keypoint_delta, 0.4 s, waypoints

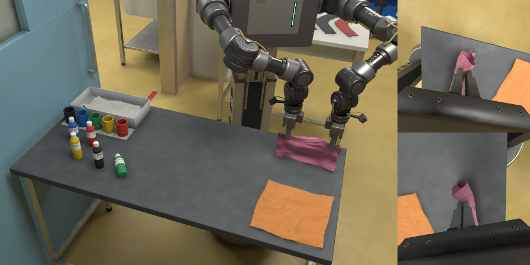R 372 1029 1341, 0 100 0, 34 0 94, 2. L 536 1030 1283, 0 100 0, -33 0 -94, 8. Base. Camera 1142, 1 61 80, 100 -1 0

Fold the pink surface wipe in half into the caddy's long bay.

R507524522501500503498500495 L507522521503501504500501495 B500500500
